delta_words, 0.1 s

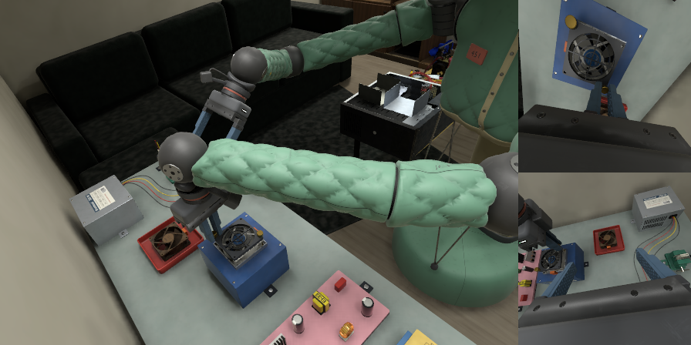R -190 443 646, -57 64 -51, -66 0 75, 108. L -180 534 439, 0 100 0, -66 0 -75, 12. Camera 670, -10 65 75, 99 15 0

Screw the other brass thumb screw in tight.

R right 0 L right 0 cw 27 close 12
